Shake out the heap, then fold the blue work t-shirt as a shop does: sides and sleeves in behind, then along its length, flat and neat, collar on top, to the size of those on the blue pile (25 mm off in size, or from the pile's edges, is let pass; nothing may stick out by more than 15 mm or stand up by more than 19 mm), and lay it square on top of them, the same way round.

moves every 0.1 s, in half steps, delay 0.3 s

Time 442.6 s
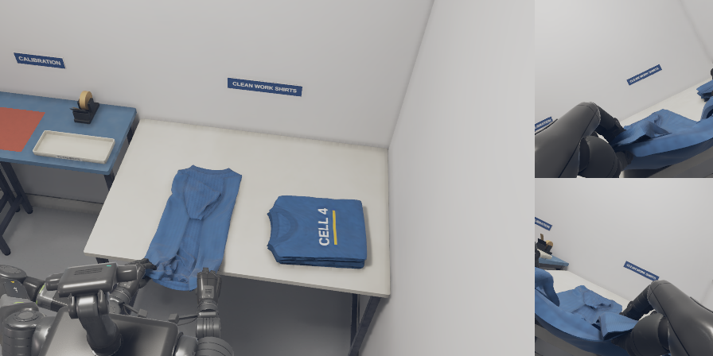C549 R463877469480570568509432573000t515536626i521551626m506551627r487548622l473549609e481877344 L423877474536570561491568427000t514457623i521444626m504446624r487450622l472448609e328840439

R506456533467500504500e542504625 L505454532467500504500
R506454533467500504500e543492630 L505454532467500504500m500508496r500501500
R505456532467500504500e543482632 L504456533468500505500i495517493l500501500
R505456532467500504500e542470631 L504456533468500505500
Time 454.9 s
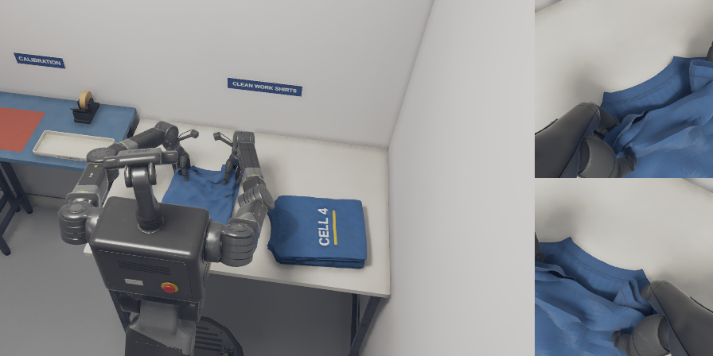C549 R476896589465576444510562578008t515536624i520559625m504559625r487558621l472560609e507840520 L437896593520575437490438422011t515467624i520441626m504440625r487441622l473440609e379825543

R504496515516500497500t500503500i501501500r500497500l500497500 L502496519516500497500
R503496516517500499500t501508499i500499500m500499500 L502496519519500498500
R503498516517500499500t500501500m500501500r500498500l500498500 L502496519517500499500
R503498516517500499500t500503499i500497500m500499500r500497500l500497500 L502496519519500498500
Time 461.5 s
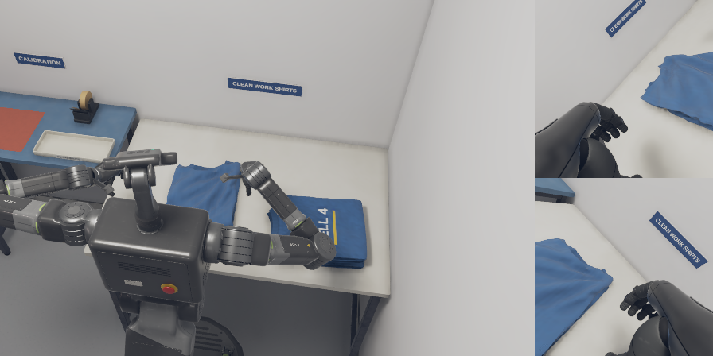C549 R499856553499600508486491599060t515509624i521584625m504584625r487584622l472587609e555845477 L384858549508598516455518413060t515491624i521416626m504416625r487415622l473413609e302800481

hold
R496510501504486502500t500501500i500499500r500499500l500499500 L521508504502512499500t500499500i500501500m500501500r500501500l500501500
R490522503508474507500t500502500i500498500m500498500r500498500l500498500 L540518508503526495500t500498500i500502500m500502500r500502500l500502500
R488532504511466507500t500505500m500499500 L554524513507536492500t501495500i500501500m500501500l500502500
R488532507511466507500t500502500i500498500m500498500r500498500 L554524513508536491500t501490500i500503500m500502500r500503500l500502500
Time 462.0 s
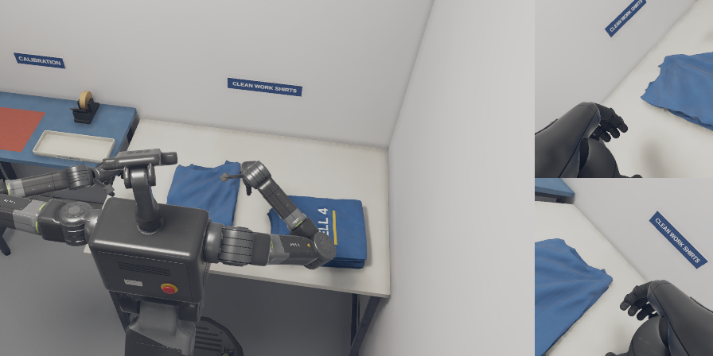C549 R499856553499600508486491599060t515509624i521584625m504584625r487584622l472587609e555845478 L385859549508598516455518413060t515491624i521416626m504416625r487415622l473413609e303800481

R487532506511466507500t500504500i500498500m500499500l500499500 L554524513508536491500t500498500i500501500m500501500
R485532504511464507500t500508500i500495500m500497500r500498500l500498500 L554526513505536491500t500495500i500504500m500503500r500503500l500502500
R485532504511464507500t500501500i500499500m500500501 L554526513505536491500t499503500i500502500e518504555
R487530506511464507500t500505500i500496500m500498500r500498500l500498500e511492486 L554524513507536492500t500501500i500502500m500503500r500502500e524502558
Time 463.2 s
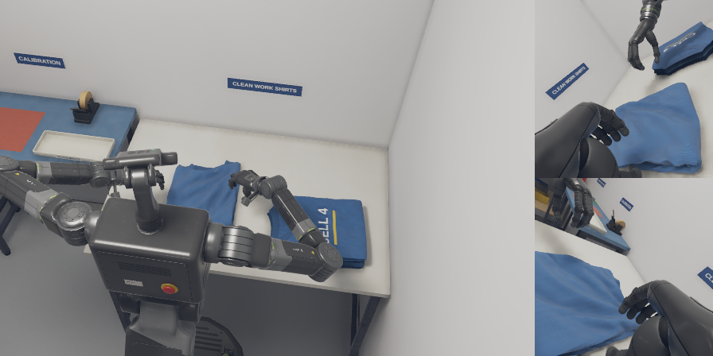C549 R490873556477595520433470568047t515516624i521578625m504578625r487578622l473580609e559845467 L414872555534593512416536460045t515483624i521423626m504422625r487422622l473419610e315799512

R501550494514478520500t500498500m500499500e487520487 L502550496506512479500e506558511
R504554492512482521500e471540480 L492556493505508475500e493578498
R504552492514482520500e461546483 L489552493505506475500e495578494
R504554492512482521500 L491556495505506475500e501580494
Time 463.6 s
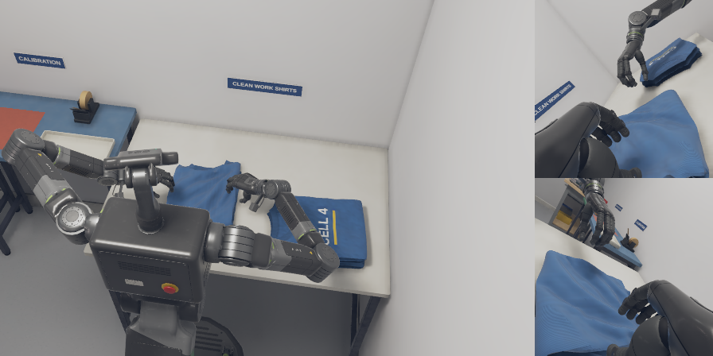C549 R488879557468592521424461552043t515519624i521576626m504577625r487577622l473579609e557848467 L422878558542590510413543477044t515483625i521424626m504423625r487423622l472421610e329791526

R503546495511486517500 L492546496505504481500e503568495
R503526497508492509500 L496526498e502538496
hold
hold
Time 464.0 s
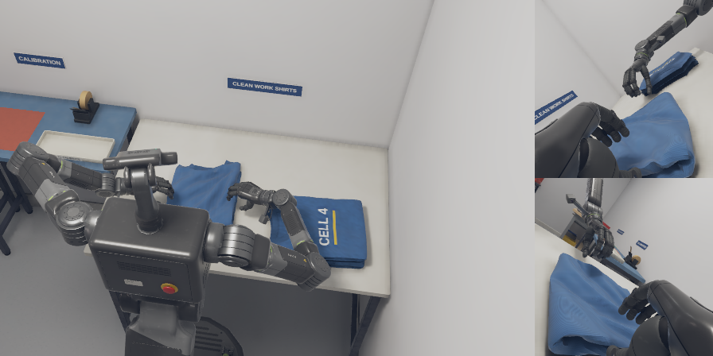C549 R488889556452585523425447539044t515518624i521576626m504576625r487577622l473579609e550856464 L421888557556582511420557483044t515483624i521424626m504423625r487423622l472421610e329806526

L500498497500500500500
hold
hold
hold
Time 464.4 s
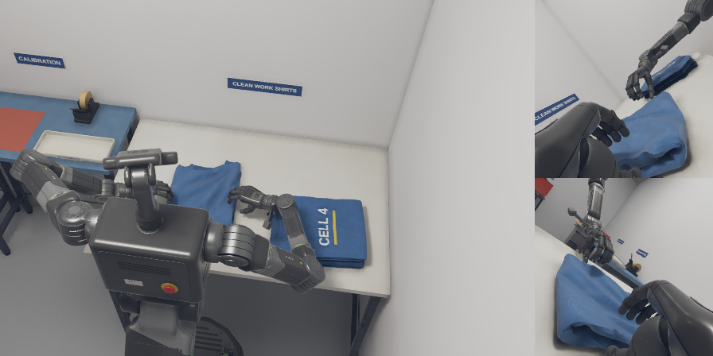C549 R488893556448582525426442534044t515518624i521576626m504576625r487577622l473579609e548859464 L420892557560579511422561484044t515483624i521424626m504423625r487423622l472421610e329810525

R493502498 L509506498
R486506499 L516512497502502499500e507520502
R480510498498500501500 L520518496e508528501
R479508499 L520516499e506530498
R476504502 L524510498e506528498
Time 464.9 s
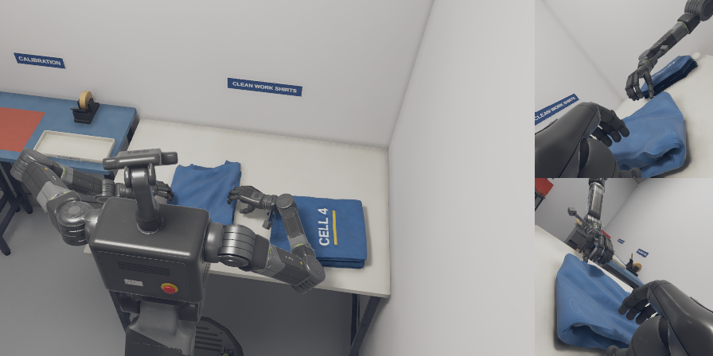C549 R488893556448582524426443534044t515518624i521576626m504576625r487577622l473579609e548859464 L421892557560579511423561485044t515483624i521424626m504423625r487423622l472421610e329811526

R470500501 L532506498e506526498
R468498502 L534500498
R468498502 L536498497
R468498505 L536498497
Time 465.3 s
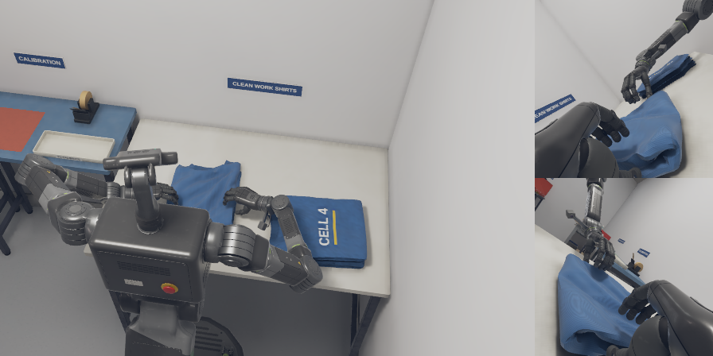C549 R483895556448582524426443535044t515518624i521576626m504576625r487577622l473579609e546860465 L425895556561579511423562486044t515483624i521424626m504423625r487423622l472421610e331816526

R470498504t500502500i500498500m500497500r500497500l500498500 L533500496t500497500i500502500m500503500r500502500l500502500
R481498502t500505500i500497500m500499500r500493500l500493500 L522500498t500495500i500503500m500501500r500506500l500507500
R496500498t500502500m500498500r500497500l500499500 L507500497t500498500m500502500r500502500l500501500
R505502496t500503500i500498500m500499500r500495500l500496500 L497500497t500497500i500503500r500505500l500504500
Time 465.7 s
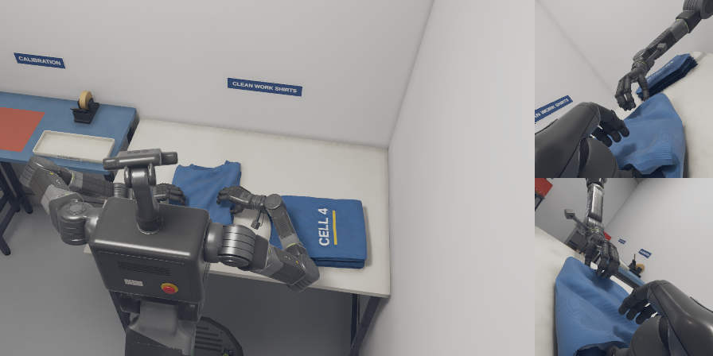C549 R477895557448582524426443535044t515517624i521576626m504576625r487577622l473579609e544862466 L432895556561579511423562486044t515483624i521424626m504424625r487423622l472421610e333820526

Rt501511498i500494499m500496499r500496500l500495500 L495502497t501489498i500507499m500504499r500505500l500505500
R505502496t500504500i500495500m500496500r500497500l500496500 L493502498t500495500i500504500m500505500r500503500l500504500
R505502496t500503500i500495500m500496500r500497500l500496500 L494502499t500496500i500505500m500505500r500503500l500504500
R506502495t500500501m500496501 L494502499i500502500m500504500
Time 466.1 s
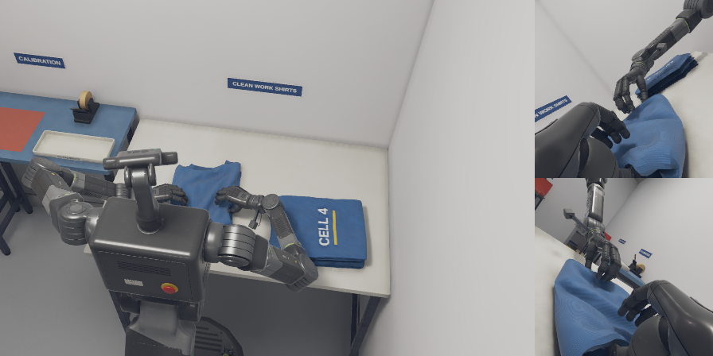C549 R476895557448582524426443535037t515521624i521573625m504574625r487571622l472575610e543862467 L434896556561579511423562485037t515479624i521428626m504426625r487429622l472425610e334821527

R505502496t500503500i500496500m500496500r500496500l500496500 L496502498t500498500i500502500m500501500r500505500l500505500
R505500496t500503500m500495500 L496502498t501488497i500507498m500503499r500505500l500505500
R503500497t500506499i500497499m500498499r500495500l500495500 L496500498t500496500i500504500m500504500
R505500496t500501500i500498500m500498500r500497500l500497500 L496500498
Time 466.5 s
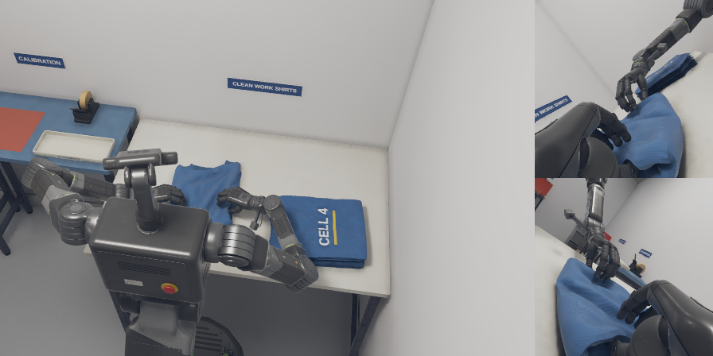C549 R477896557448582524426443535027t515526624i521567625m504569625r487567622l472569610e543862466 L433897556561579511423562485026t515474624i521433625m504432625r487433622l472431610e334821527

Rt500503500i500496500m500495500r500496500l500496500 L496500498t499501502i500502501m500504501r500502500l500503500
R505500496t500502501m500496501 L496500498t500498500m500504500r500502500
R503500497t500503500i500496500m500495500r500497500l500497500 L495500497t500493498i500504499m500502499r500505500l500505500
R506500498t500504500i500497500m500496500 L495500497t502480493i500511496m500505498r500506500l500505500
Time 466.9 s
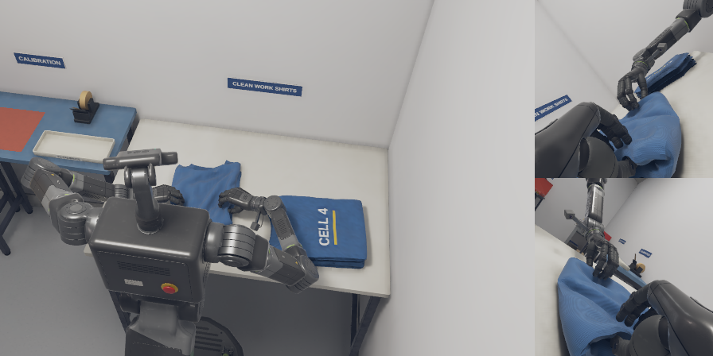C549 R478896556448582524426443535019t515530624i521564625m504565625r487563622l472565610e543862466 L432897556561579511423562485017t515468624i521438625m504435625r487437622l472435610e333821526

R503500497t501506498i500497499m500498499r500495500l500495500 L496500498t503473488i499515494m501507497
R503500497t500501500i500499500m500499500r500499500l500499500 Lt503478491
Rt500503500i500499500m500499500r500496500l500496500 L499500498t502482492
Rt500507498i500496499m500497499r500496500l500496500 Lt502483493i500511496m500504499r500501500l500501500
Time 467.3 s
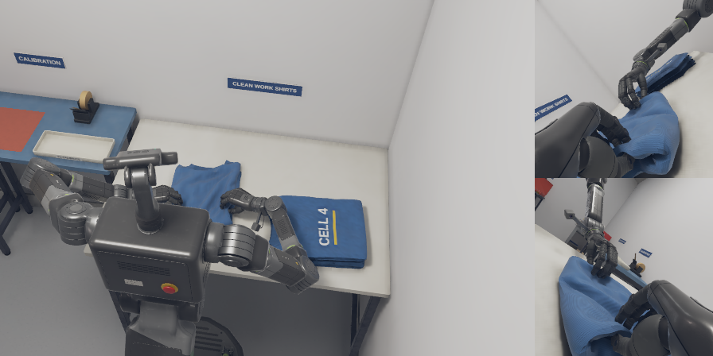C549 R479896556448582524426443535012t515533624i521559625m504560625r487560622l472562610e543862465 L431897555561579511423562485005t516461622i521443624m504439624r487442622l472440610e333821526

Rt501515495i500492497m500495498 Lt502481491i500513495m500505498r500502500l500502500
Rt502519492i499490496m500494497r500497499l500497499 Li500514495
Rt502520492i499489496m500494498 Lt503479490i500515495m500506498
Rt503524489i499487495m500494498
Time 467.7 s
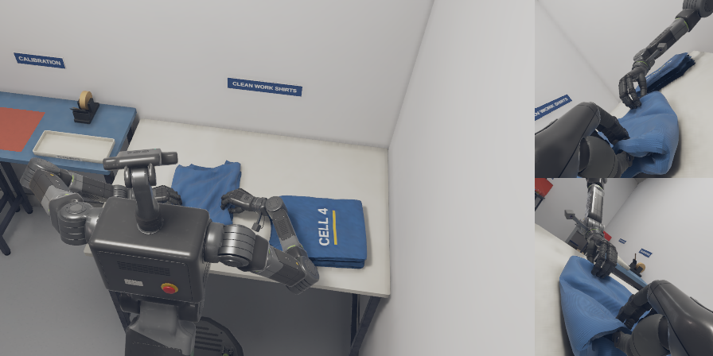C549 R479897556448582524426443535003t515539623i521556625m504557625r487555622l472556610e543862465 L431898555561579511423562486001t516458622i520443624m504441624r487444622l472442610e333821526

Rt503524488i499486494m500493497 Lt503477489i499516494m500507498r500501500l500501500
Rt504525488i499485494r500498500l500499500 Lr500502500l500502500
Ri499484494m501492497 Li497516493m500507497
Rt504525488 Lt502476488i497517493m500507497
Rl500499500 Ll500501500
Rt504526487i500483493r500499500
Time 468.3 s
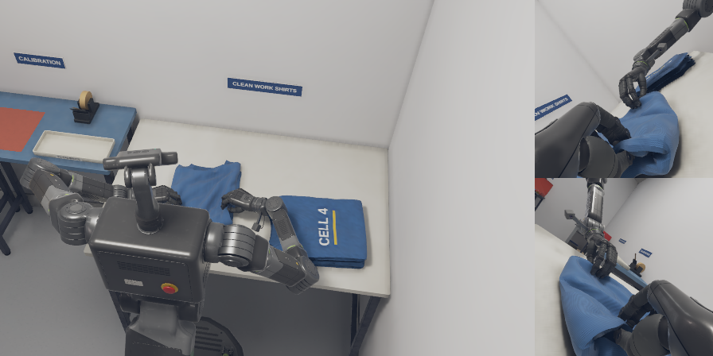C549 R479897556448582524426443535000t515541623i520556625m503555624r487552621l472554609e543862465 L431898555561579511423562485000t517458622i522443625m504443624r487446622l472445610e333821526

Rt504527487m500492497 Lr500501500
Rl500499500 Lm501507497
R499498498
Rr500499500
Rm501492496
hold
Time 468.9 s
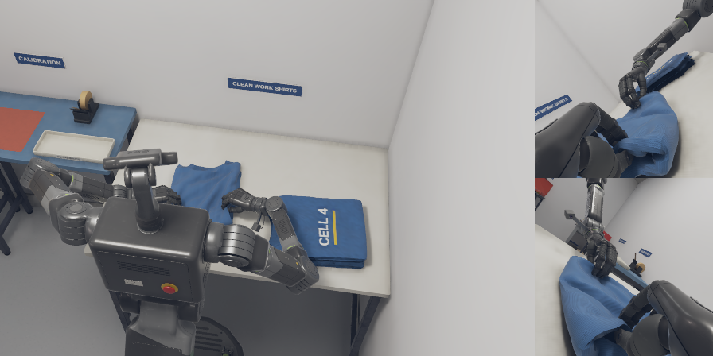C549 R479897556448582524426443535000t514540623i518556625m504554625r487551622l472552609e543862465 L431898555561579511423562485000t515458622i518443625m504443624r487448622l472446610e333821526

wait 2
R501490492 L496490495501500502500
R502482483 L492482493
R504476479 L490476490
R505478478 L488478489500498500500
R505484478 L488484489
R504492476502500499500 L487492490
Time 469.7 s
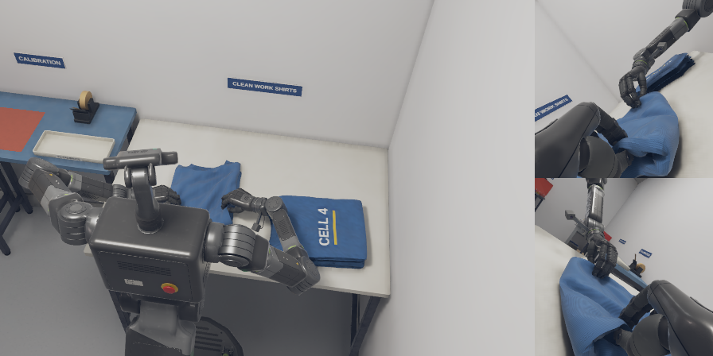C549 R479896555448582524426443535000t514540623i518556625m504554625r487550622l472552609e544862464 L430897555560579511422561486000t515458622i518443625m504443624r487448622l472446610e332820525

R504496476 L488496489
R507498477 L486498489
R505496478e513490481 L487496487
R504498476e513490481 L486498489
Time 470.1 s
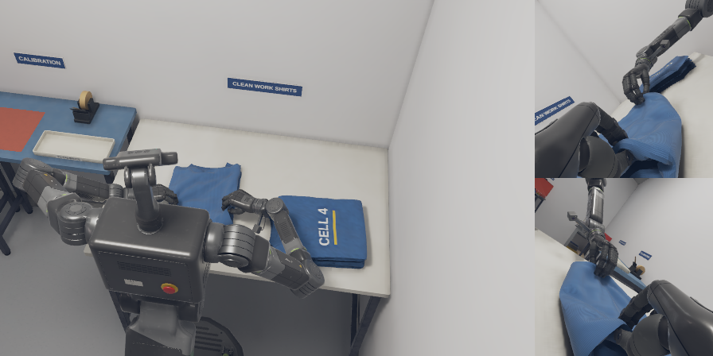C549 R480892550448582524426443535000t514540623i518556625m504554625r487550622l472552609e547860460 L428893553560579512422561485000t515458622i518443625m504443624r487448622l472446610e328818523

R504498476 L487496487
R504498476 L488498489
L492496493
hold
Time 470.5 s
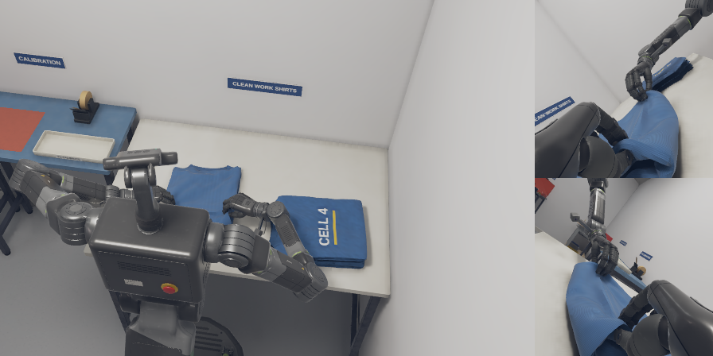C549 R481892546448582525426443535000t514540623i518556625m504554625r487551622l472552609e549858457 L425893551560579512422561485000t515458622i518443625m504443624r487448622l472446610e326818521

hold
L500500500
hold
hold
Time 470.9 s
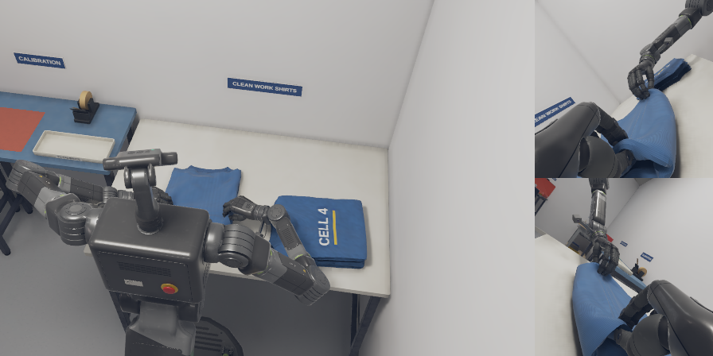C549 R481892543448582525426443535000t514540623i518556625m504554625r487551622l472552609e551858454 L424893550560579512423561485000t515458622i518443625m504443624r487448622l472446610e325817520

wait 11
R501506494 L499506496
R501514489 L499512493
R500520484498502501500 L501516489
R500518484 L501514492
R500512490 L502510493500502500500
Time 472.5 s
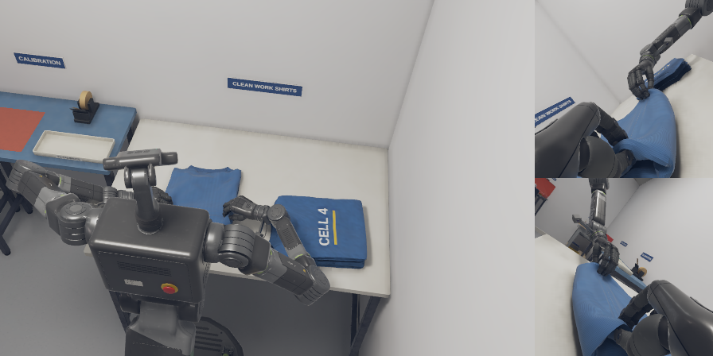C549 R481892543448582525426443534000t514540623i518556625m504554625r487551622l472552609e550858454 L424893549560579512423561485000t515458622i518443625m504443624r487448622l472446610e325817520

R501504494 L500504497
hold
hold
R498498501
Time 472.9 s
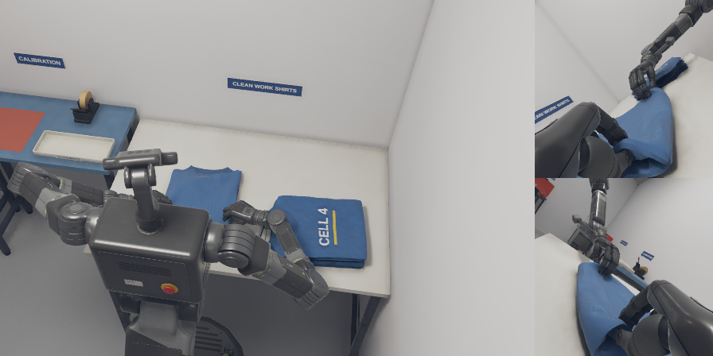C549 R481896540448582524426443536000t514540623i518556625m504554625r487551622l472552609e549859451 L424896548560579512423561485000t515458622i518443625m504443624r487448622l472446610e326820520

Rt504522490i502486494m500494497r500501500l500501501 L503498500t503481492i502514495m501505498r500499499l500499500
R496500501t502508497i502495498m500500499r500505500l499506501 L504498502500498500500t501494498i502506498m500501500r500496499l500495500
R496500501500498500500t501497501i502501500m500503500r501507500l501506500 L506498501t500506502i502498500m500498501r500493500
Rt500491501i500507500m500508500r501507499l500509500 L504498499t499511502i500494500m500495501r501492500l500493500
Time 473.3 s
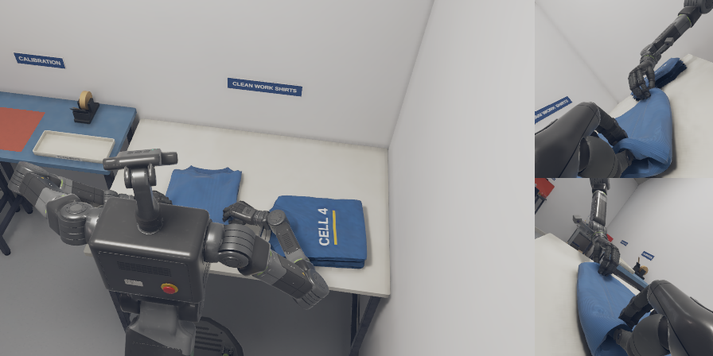C549 R481896540448582524426443535000t514540623i518556625m504554625r487551622l472552609e549859451 L424896548560579511422561486000t515458622i518443625m504443624r487448622l472446610e326819520

R497498503t500493501i500504500m500504500r500505500l500505500 L504498499t499509502i500496500m500497501r500496500
R496498501t500490500i500508500m500507500r500508500l500507500 L506498501t500510501i500493500m500493500r500493500l500494500
R494496502t500496500i500503500m500502500r500505500 L506496501t500502500i500498500m500498500r500497500
R496496501502500499500t500493500i500507500m500507500r500508500l501508500 L504496502t500506500i500494500m500494500r500493500l500493500
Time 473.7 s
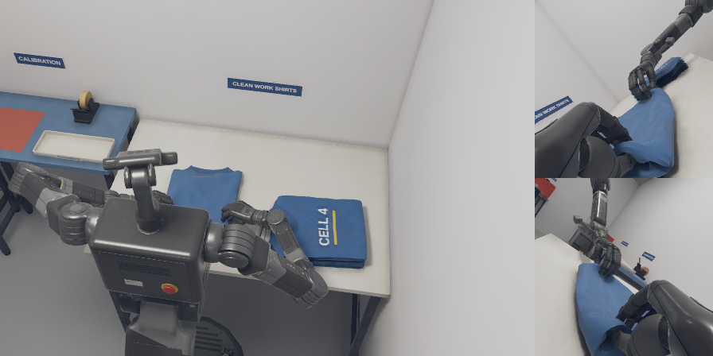C549 R480896541448582524426443535010t515535624i521560625m504560625r488558621l472560609e549859452 L425896548560579512423561485010t515465624i521440625m504440625r488440622l472440610e326820520

R497496503t500498500i500502500m500503500r500504500l500505500 L504496502t500501500i500499500m500499500r500498500l500497500
R497496503t500494500i500506500m500507500r500507500l500508500 L504496502t500506500i500494500m500494500r500493500l500493500
R497496503t500497500i500502500m500502500r500503500l500503500 L504496502t500501500i500499500m500499500r500498500l500498500
R497496503t500493500i500507500m500507500r500507500l500507500 L504494502t500506500i500493500m500494500r500494500l500493500
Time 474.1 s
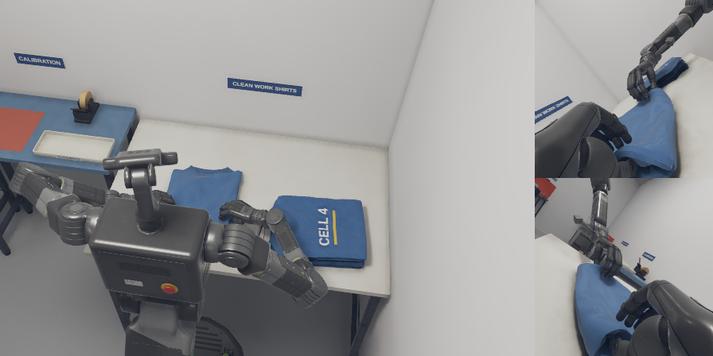C549 R479896541448582524426443535021t515529624i521565625m504564625r488565622l472566609e549859452 L426896548560579512422561485020t515471625i521436625m504436626r487436622l472434610e326820520

R498496501t500497500i500503500m500502500r500502500l500502500 Lt500501500i500499500m500499500r500499500l500499499
R510494500t500494500i500506500m500506500r500505500l500505500 L490494500t500507500i500494500m500494500r500494500l500494499
R525494495t500497500i500502500m500502500r500502500l500502500 L473496501t500502500i500499500m500499500r500499500l500499500
R536496494t500495500i500504500m500505500r500505500l500505500 L463496502t500507500i500494500m500494500r500494500l500494500
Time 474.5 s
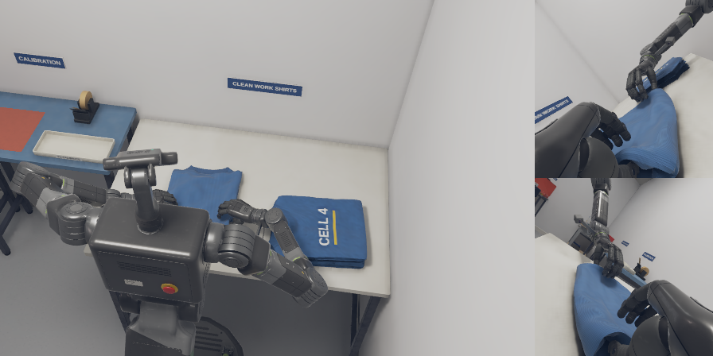C549 R479895542448582524426443534035t515522624i521572625m504572625r487573622l472575610e549859453 L426895549560579512423561485031t515476625i521430625m504430626r487429622l472427610e327820521

R538498493m500502500r500503500l500503500 L463496502t500501500i500499500m500499500r500499500l500499500
R539496494t500496500i500504500m500504500r500504500l500504500 L463496502t500506500i500494500m500494500r500494500l500494500
R535492495 L464492503498500501500
R526480497496500495500 L474480503497500505500
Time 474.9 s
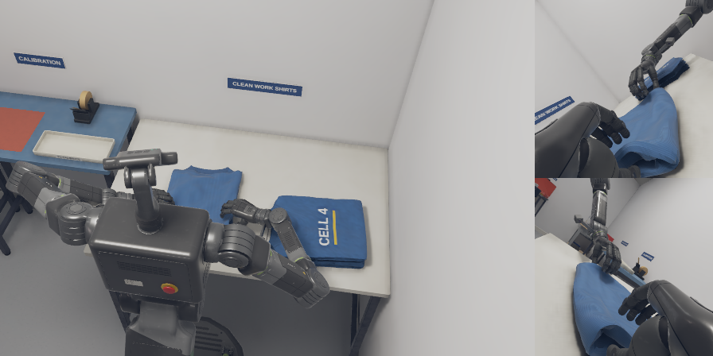C549 R483895541448582524426443535044t515518624i521576625m504576625r487577622l472579610e550858452 L422895549560579512423561485040t515481625i521425625m504426626r487425622l472423609e325818519

R513466500494500489500e534462511 L487464506496500511500
R507452505493500485500e540454521 L495454504497500515500e483458488
R504452505492500483500 L497452505497500518500e483458488
R504452505492500483500 L498452504497500518500
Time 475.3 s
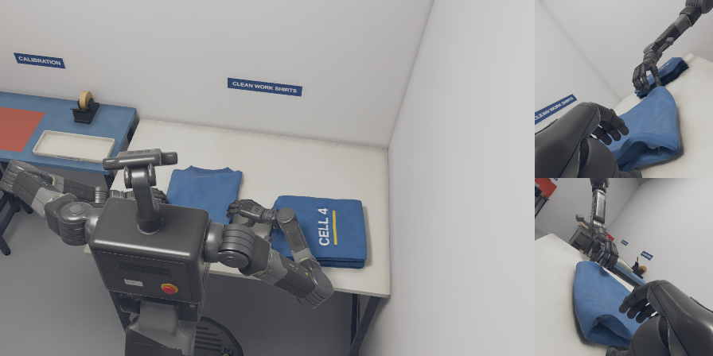C549 R489892540450583524425444535049t515515624i521579625m504579625r487580622l472582610e552856450 L416892550559580511421560484049t515485625i521421625m504421626r487420622l472418609e322815517

R504454502493500485500 L497454505497500518500
R504470502497500490500 L498468504
hold
R500498500
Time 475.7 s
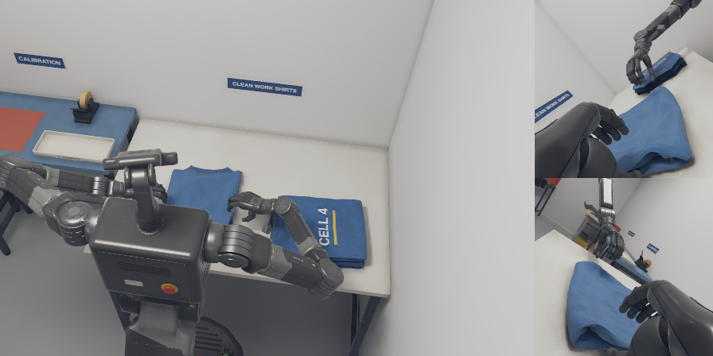C549 R490884541459589519419455538050t515515624i521579625m504579625r487580622l472582610e560848454 L415884550549587510415550483050t515486625i521421625m504421626r487420622l472418609e319806516

hold
hold
B501500505
B503500518
B505500534
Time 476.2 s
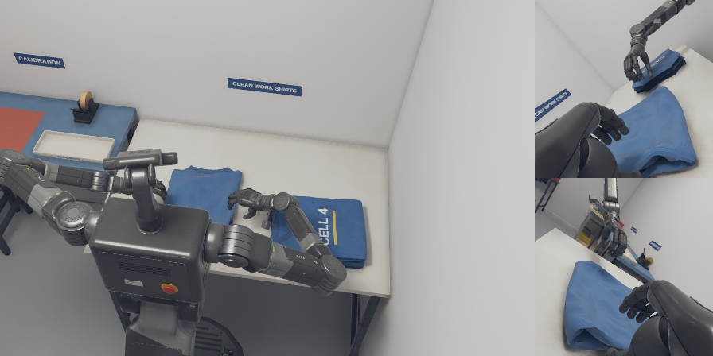C549 R491881541462591518418458538050t515515624i521579625m504579625r487580622l472582610e562844455 L414881551546588509413547483050t515486625i521421625m504421626r487420622l472418609e319801516

B507500541
R498500501 B506500533
B503500516
hold
